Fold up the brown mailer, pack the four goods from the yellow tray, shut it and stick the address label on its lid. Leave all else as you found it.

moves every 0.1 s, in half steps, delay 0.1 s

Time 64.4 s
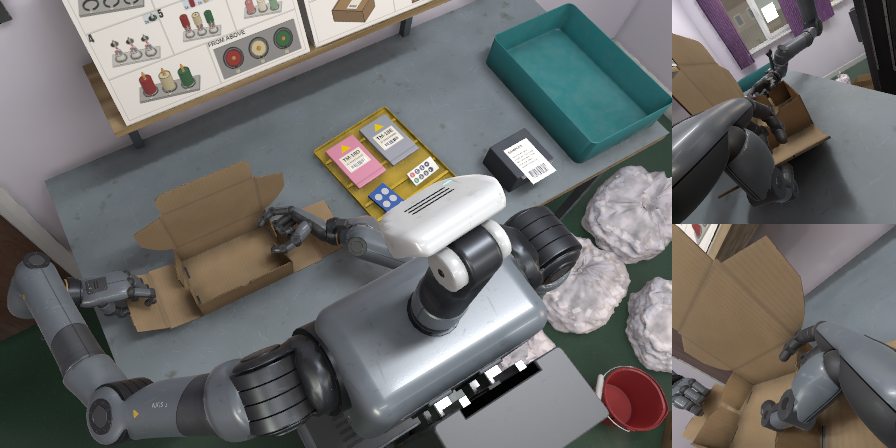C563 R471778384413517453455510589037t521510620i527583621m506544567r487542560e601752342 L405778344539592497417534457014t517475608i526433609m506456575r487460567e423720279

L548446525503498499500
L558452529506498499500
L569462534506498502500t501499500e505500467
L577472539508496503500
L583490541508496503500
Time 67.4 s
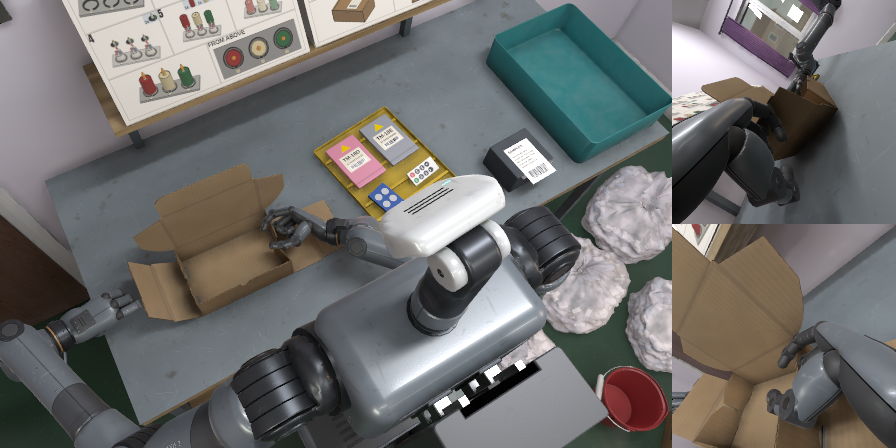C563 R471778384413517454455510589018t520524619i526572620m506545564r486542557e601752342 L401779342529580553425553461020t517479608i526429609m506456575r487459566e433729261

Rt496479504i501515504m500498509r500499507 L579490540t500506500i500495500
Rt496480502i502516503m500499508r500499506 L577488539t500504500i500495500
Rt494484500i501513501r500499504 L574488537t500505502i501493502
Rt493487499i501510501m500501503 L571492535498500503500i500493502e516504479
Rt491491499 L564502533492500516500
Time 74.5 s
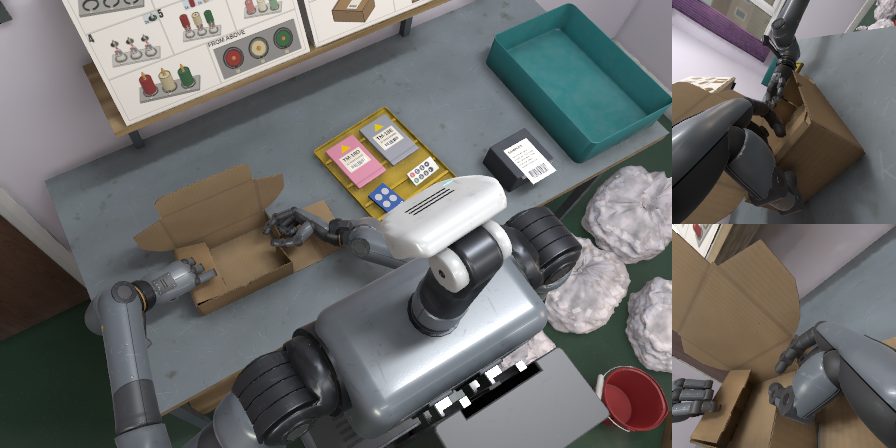C563 R472778384413517454455509589007t522531618i525564623m506545563r486543556e602752343 L430780358503590543414524455026t517483609i527424609m506456573r487460566e439727249

L498514499495498530500t500496499i500504499r500499498
L496510499497500519500t500496498
L492508497i500504499
L492506497t501497499
L492506497501500498500
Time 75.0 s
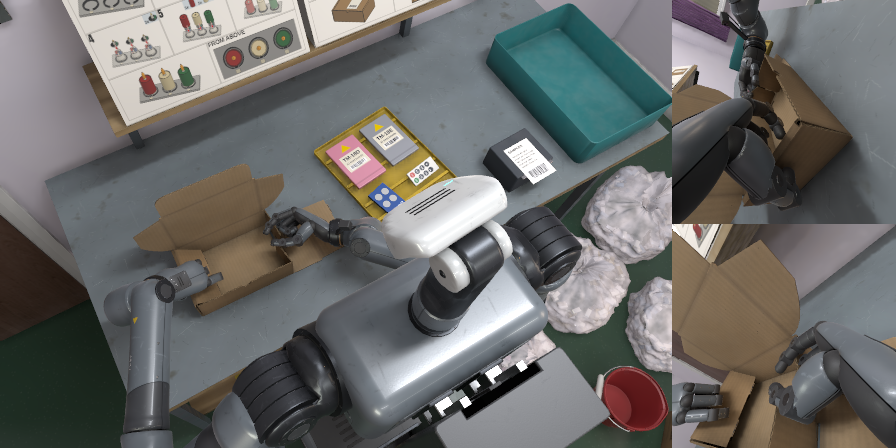C563 R472778384413517454455509589007t522531618i525564623m506545563r486543556e602752343 L429783357485591539411505454021t517480607i526427608m506456571r487459563e438725247

L492504497503500495500t501497500i500503500
L488504497506500484500t500498500
L484506494508500474500i500504499
L482506495511502462500t500498500i500504499
L482506495514502457500i500504499
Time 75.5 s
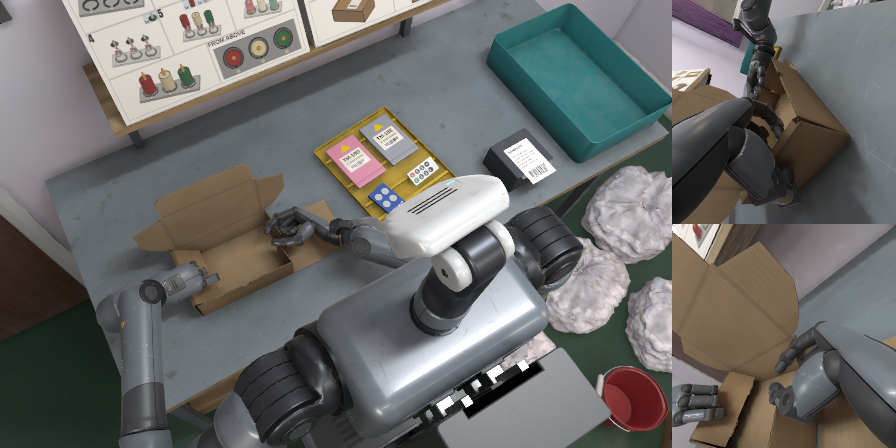C563 R473778384413517454455509589007t522532618i525564623m506545563r486543556e602752343 L429782356498590544413520455020t517478607i526428609m506454572r487459563e440728249

L482508498511500469500t501496499i500504499m500502499
Lm500502499
L487512498t501495499i500505499m500502499
L487512498499500497500m500502499r500500499
L488512499
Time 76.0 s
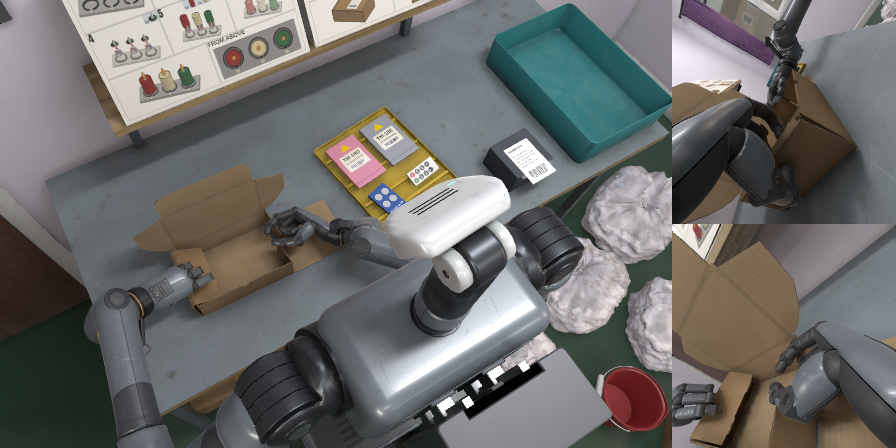C563 R473778384413517454455509589006t522532618i525564623m506545563r486543556e602752343 L428782356513586549418537457021t517479607i526429609m506453573r487459563e441730251

L490512501498500499500i500504499m500501499
L501510506494500513500t500499500i500501500m500501500
L512508511490498527500t500501500i500499500m500500501r500500501
L515508510486498532500t500502500i500498500m500500501
L512508508486500532500t500501500i500499500
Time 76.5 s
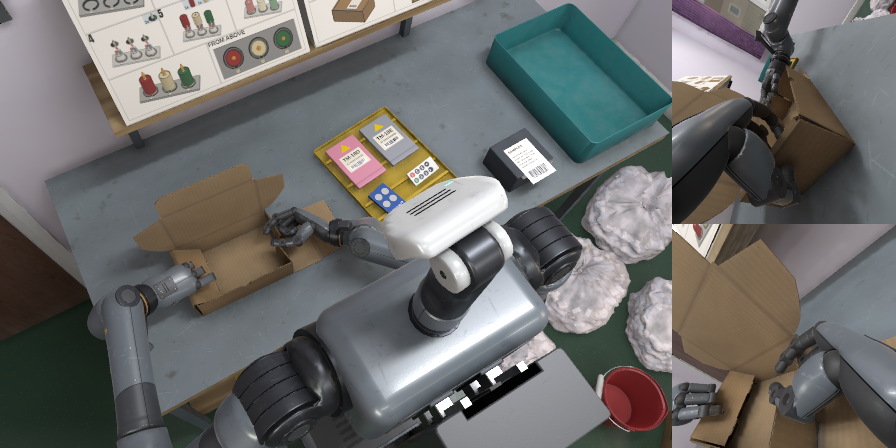C563 R472779384413517454454509589007t522532618i525564623m506545563r486543556e602752343 L429782357501590545414523455022t517479607i526429609m506452573r487459563e439727248

R503514499 L506510506487500534500
L502510504487500534500t500498500i500502500m500504501r500501503
L501510503487500530500t501492498i500506498m500503500r500500501
L497510501489500524500t501487497i499511496m500501498r500500498
L496506499493500517500t502481494i499516493m500500497
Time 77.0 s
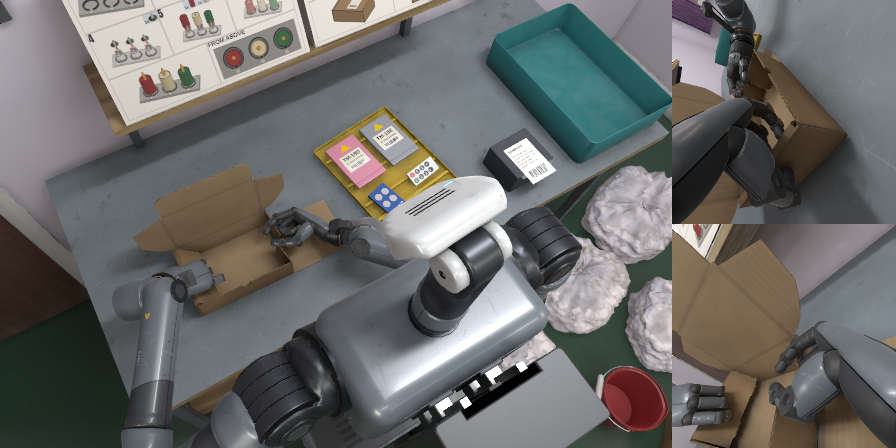C563 R472779384413517454455509589007t522532618i525564623m506545563r486543556e602752343 L429784357474591533412491454020t517479607i526430608m506455574r487460565e436724248

L496504499496500509500t502481494i499514494m500500497r500500497
L497504501498502503500t502481494i499511496m500500497r500500497
R502514497 L500502500499502502500t502481494i499507500m500500497
L500500500501500498500t503482494r500500497
L500500500502500494500t503481493i500506500m500500497r500499497
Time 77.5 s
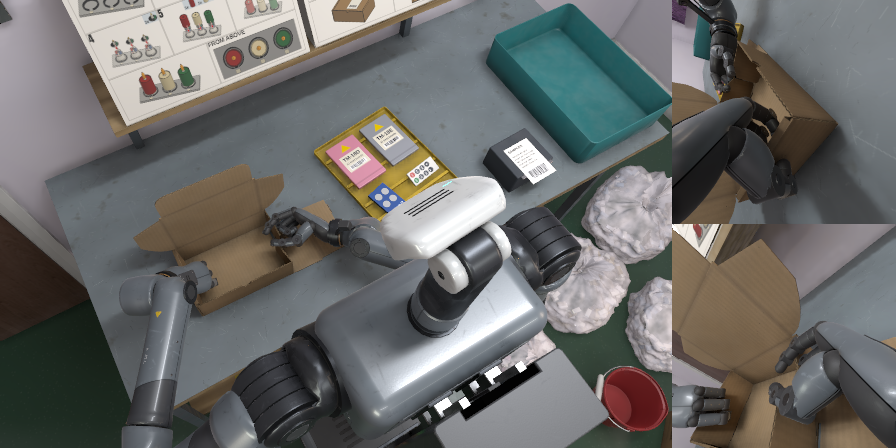C563 R472779384413517454455509589007t522532618i525564623m506545563r486543556e602752343 L427785356467589530413483455004t517469606i525444604m506453571r487459560e435723248

L497502501504500491500t503481491i499507498
L497500501506500487500m500500497
L496500502508500484500m500500497r500499499
L496498502510502481500t503484491i500506497
Lt503483491m500501497r500499499
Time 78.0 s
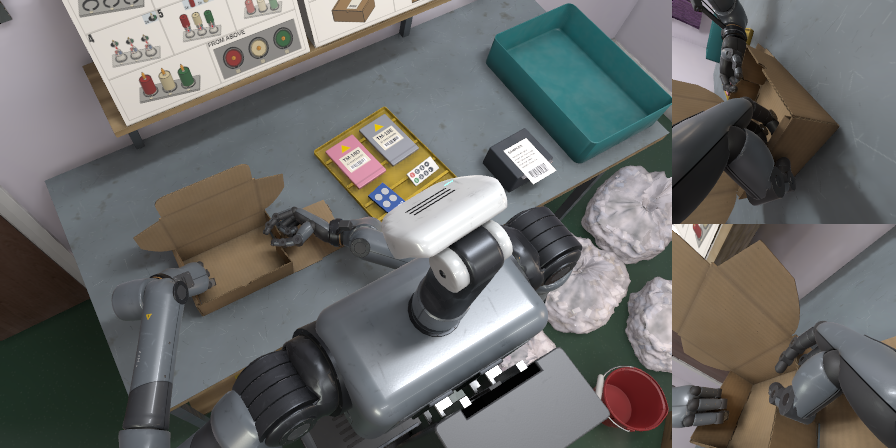C563 R473779384413517454455509589006t522532618i525564623m506545563r486543556e602752343 L427784356476591534412494454004t517467607i525445606m506449571r487458557e436723247

Lt503482490i499507496
L498500503502500497500
Lt503484491i500505497
Lt502486492i500503498
L497498501504502483500t502488493i500502499
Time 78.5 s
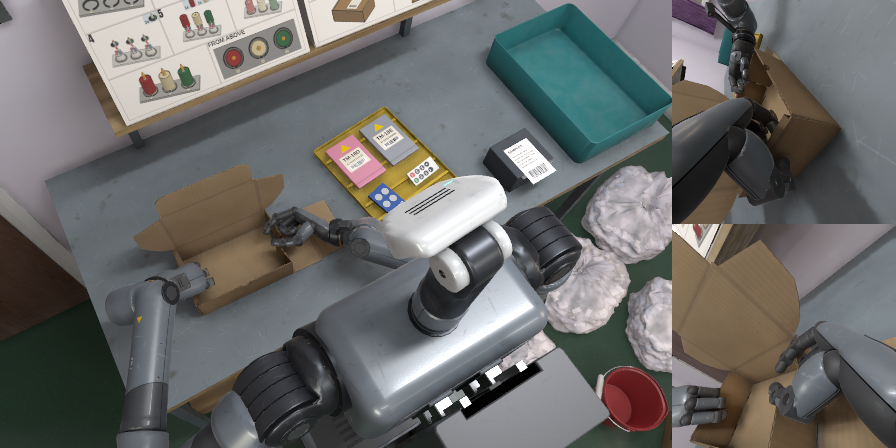C563 R473779384413517454455509589006t522532618i525564623m506545563r486543556e602752343 L427784356479591536412498453004t517467607i525445606m506448571r486457556e436723247

L496496499508504467500
L493494500510504459500t503485492i500504498
L490494501512502457500t503482490i500506496m500504497
L491500499511502462500t503479488i499508495
L494506498508504469500
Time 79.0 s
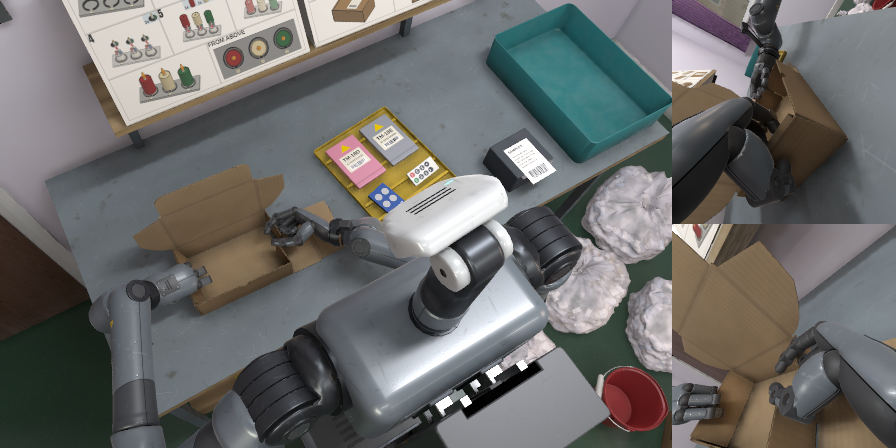C563 R473779384413517454455509589006t521532618i525564623m506545563r486543556e602752343 L427783356505590543414526456009t516470608i525444607m506446572r486457556e438727251

L494512498507504471500t504479488
L494516501506502473500
L496518502501502488500
L498518503491502506500t505480489i499510491
L499520502486502514500i499510492
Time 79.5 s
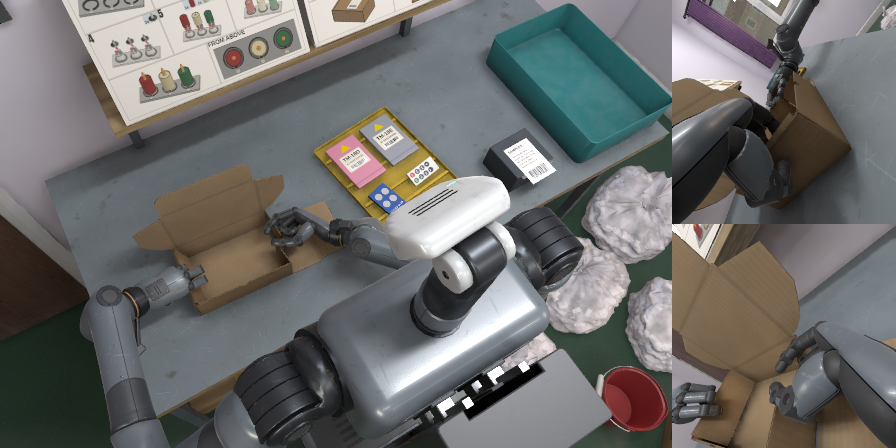C563 R473778384413517454455509589006t521532618i525565623m506545563r486543556e602752343 L428783356516588545417537458010t515470608i525444607m506443573r486457556e437728253

L499520502485500519500t505480490
L499520502483500518500i499508494
L500522500483502518500i499507495
L500520500491502511500e488488504
L500520500494502501500i499506497
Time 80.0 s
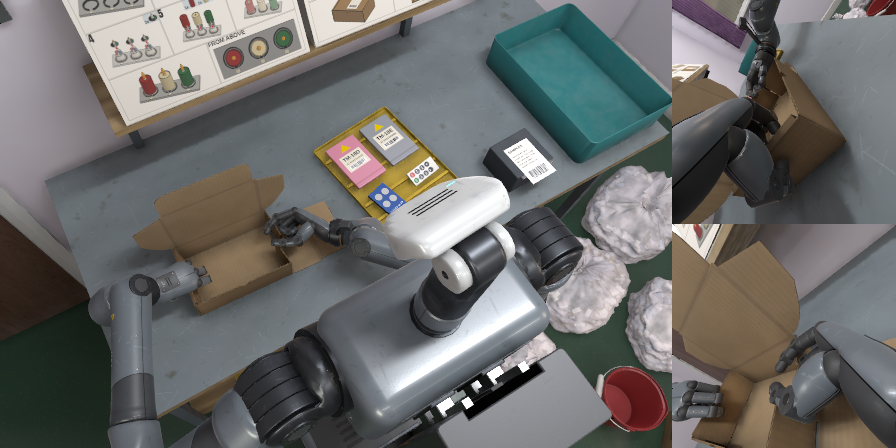C563 R473778384413517454455509589006t521532618i525565623m506545563r486543556e602752343 L427784356495594533412511454006t515470607i525446605m506447570r486457556e434723251

L498518499498502496500
Li499507496
Lt505482491i500506496
L499520502497502493500t505485493i500503498
L499524502493502493500t504488495i500501499
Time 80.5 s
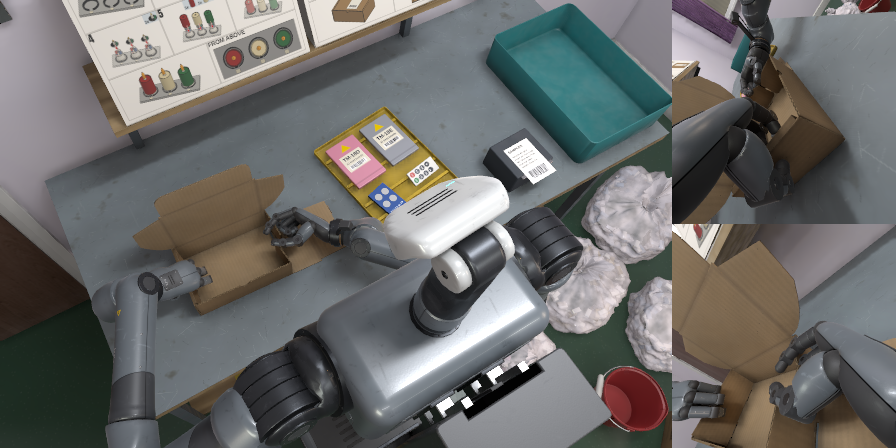C563 R473778384413517454455509589006t521532618i525565623m506545563r486543556e602752343 L427784356494595532412510454006t515470607i525446605m506447570r486457556e433723252

L499526502491502492500t504489496i500500501
L499528502491502492500t504491497i500499501
L499530502488502492500i500499501
L499532502488502492500t503492497i500499500
Li500499500
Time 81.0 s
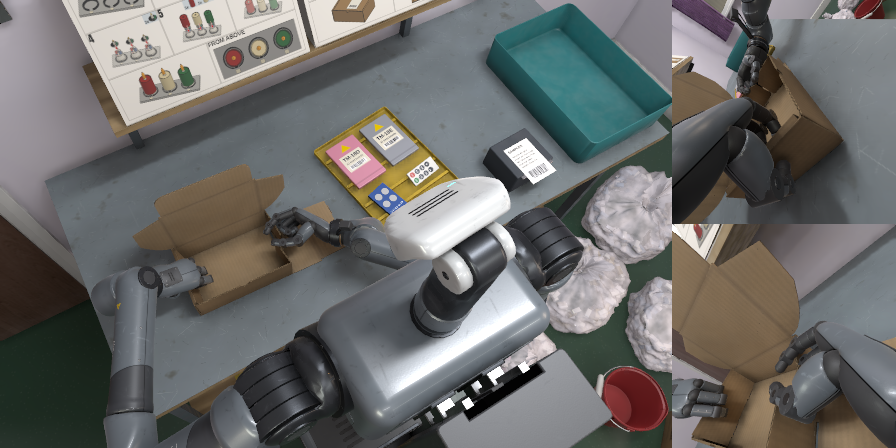C563 R473778384413517454455509589006t521533618i525565623m506545563r486543556e602752343 L427785356496597525411508454008t516471608i525444606m506447569r486457555e431722255

hold
Lt502492497
hold
Lt502491497m500504500
L497520501505500489500t503486494i500505498r500501502
L494514501514500483500t504483492i500508496
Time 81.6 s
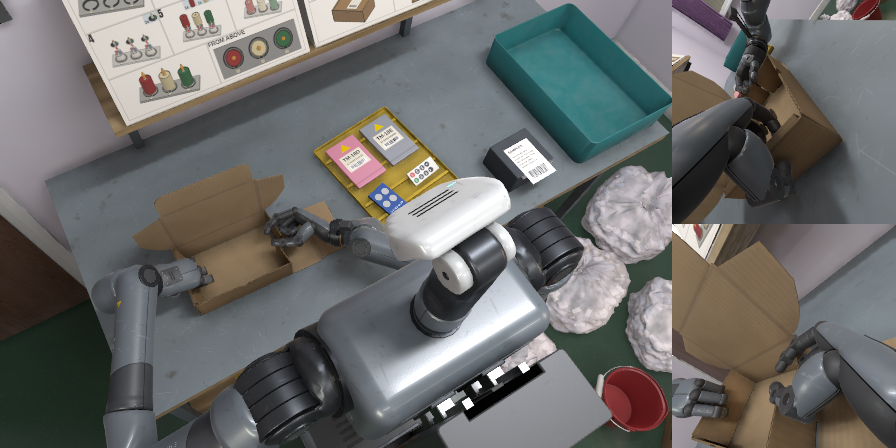C563 R473778384413517454455509589006t521533618i525565623m506545563r486543556e602752343 L427785356496597525411508454009t516471608i525443606m506447569r486457555e432723255

L494508501520500480500t503482492r500500501
L493504503522500481500
L493506503512500489500
L495512504498502499500i500504497
L497516505489502502500
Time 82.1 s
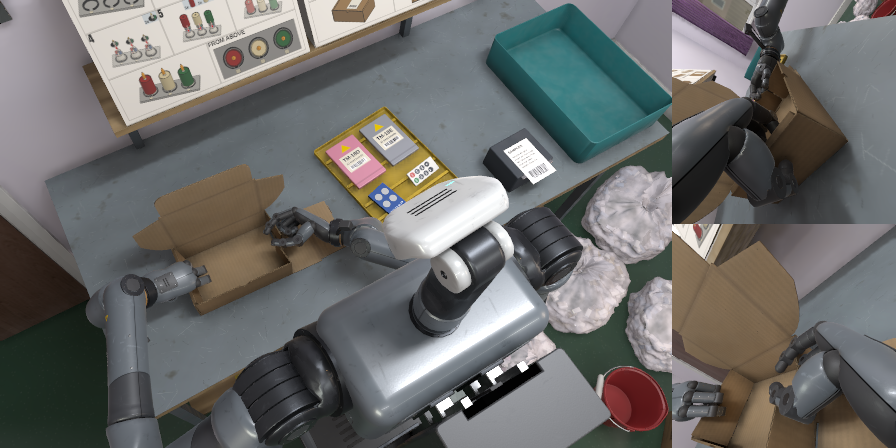C563 R473778384413517454455509589006t521532618i525565623m506545563r486543556e602752343 L427784357503593537413521456009t518471608i525446605m506445572r486457557e434725253

L497518505488502504500
L497522505488502504500
L497524505486502503500
L497528505485502504500
L497530505485502504500t503483492
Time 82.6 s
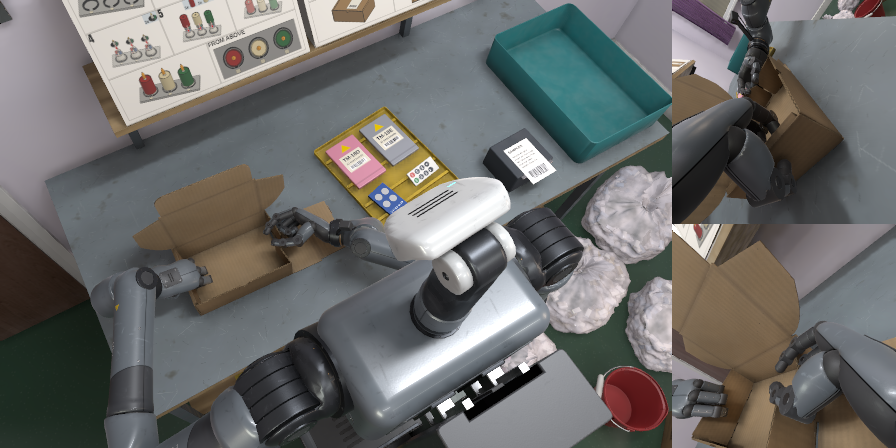C563 R473778384413517454455509589006t521533618i525565623m506545563r486543556e602752343 L427785356495596526411507455007t517470607i525447604m506447570r486457556e431722255

L497530505i500504498
R500514500 L498528506493502496500r500500501
L498528506
L498528506496500492500
Lt503484494i500503499
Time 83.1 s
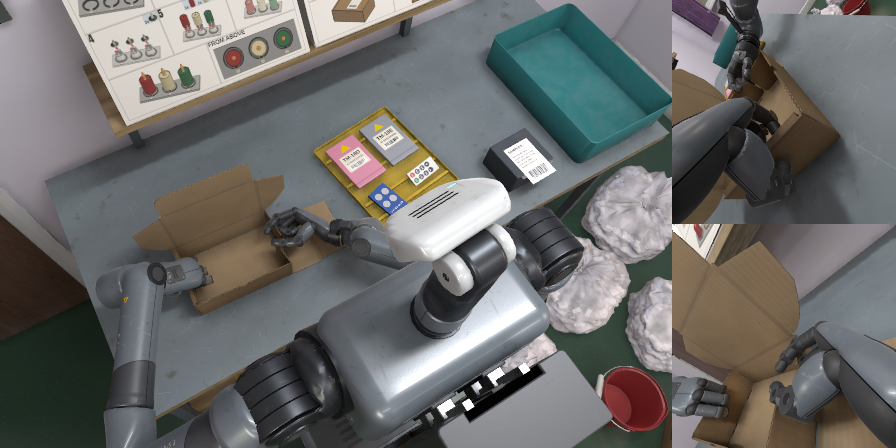C563 R473778384413517454454509589006t521533618i525565623m506545563r486543556e603752344 L427785356490597522410501456006t517470607i525447604m506448569r486457555e430722256

L499528504t502486494i500502499
L501530503t502487495i500501500
hold
L500532500t502488495i500500501
R498514499
Li500499500
Lt502489496
hold
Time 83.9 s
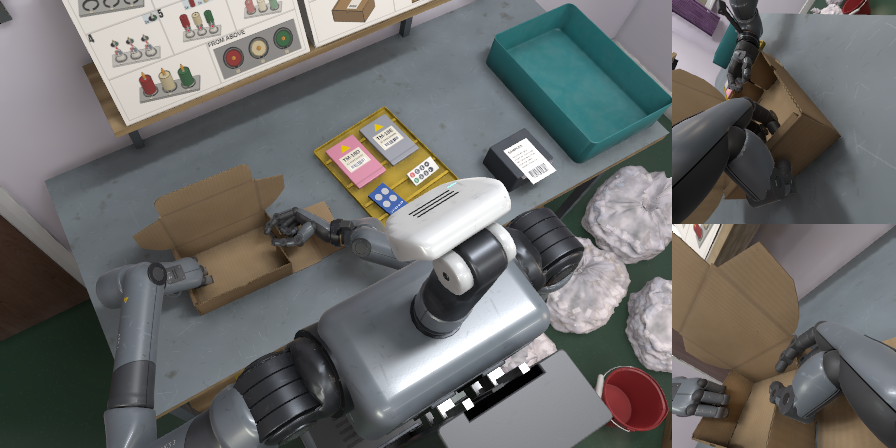C563 R473778384413517454455509589006t521533618i525565623m506545563r486543556e603752343 L427786356490597522410501456006t517470607i525446605m506448569r486457555e430722256

hold
hold
hold
Lt502487495i500502499
L501532498t502485494i499504498
hold
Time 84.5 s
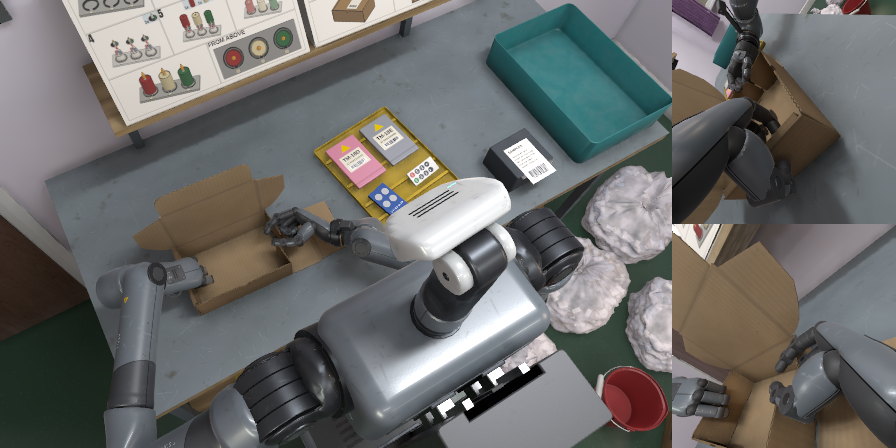C563 R473778384413517454455509589006t521533618i525565623m506545563r486543556e603752343 L427786356490597522410501456007t517470607i525445605m506448568r486457554e430722256

hold
hold
L501534498
L501536498t503484493i500503498
L501538498497498491500
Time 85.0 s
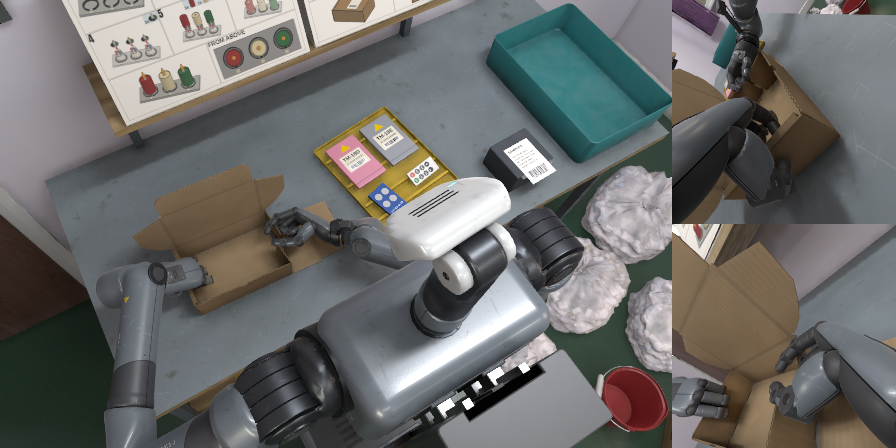C563 R473778384413517454455509589006t521533618i525565623m506545563r486543556e602752343 L427786356490597522410500456006t517470607i525447604m506448569r486457554e430722256

L500540500496498492500
L501542498492498497500
L501542498489498502500
L503542499487498506500m500503500
L503540499487500506500
